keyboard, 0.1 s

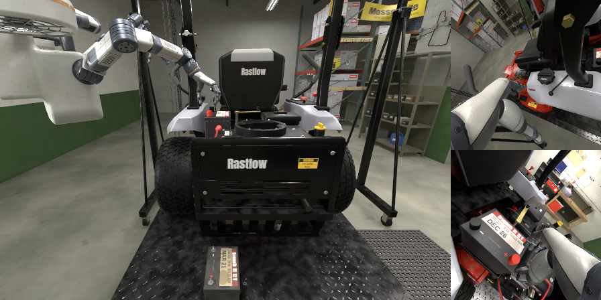R -85 105 1011, 0 100 0, 99 0 16, 54, tips 15 12 124, 21 81 125, 4 81 125, -12 82 122, -27 84 109. L -393 -96 1309, 0 100 0, -72 0 -70, 96, tips 15 12 123, 21 -106 124, 4 -106 125, -13 -107 122, -28 -104 102. Camera 1476, 0 33 94, 100 1 0

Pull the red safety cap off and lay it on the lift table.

R> f8 w1 x3 thumb 0 3 0 index 0 -2 0 ring 0 -3 0 little 0 -2 0
